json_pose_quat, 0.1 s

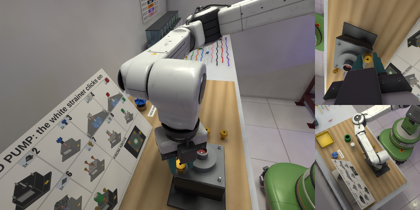R 714 241 139, 0 0 -100, 89 46 0, 33. Base. Camera 691 446 494, 23 -74 -63, -97 -21 -10
{"arm": {"position": [0.714, 0.241, 0.139], "rotation": [0.000, -0.521, -0.853, 0.000], "gripper": 0.033}, "base": [0.000, 0.000, 0.000]}

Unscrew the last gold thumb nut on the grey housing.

{"arm": {"rotation": [0.000, -0.520, -0.854, 0.000], "gripper": 0.011}}
